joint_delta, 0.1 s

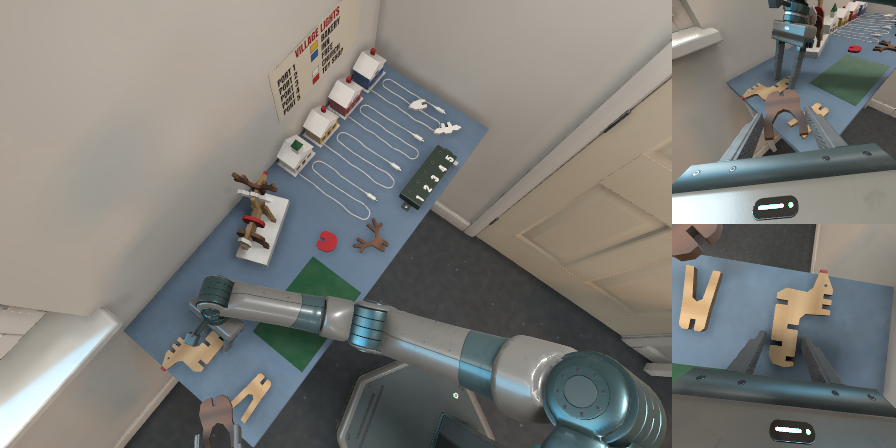R joints 36 2 -16 64 30 -88 119, 703 -75 20, 9 36 -93, 97 -24 0, 67. L joints 5 26 -19 111 -125 53 -32, 573 108 106, 51 -68 -52, -79 -61 1, 77. Torso joints 855. Base. Camera 408 -164 1119, 11 -28 -95, -92 -40 1

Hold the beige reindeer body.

R515476493465487519506500 L500500500500500500500490 B500500500
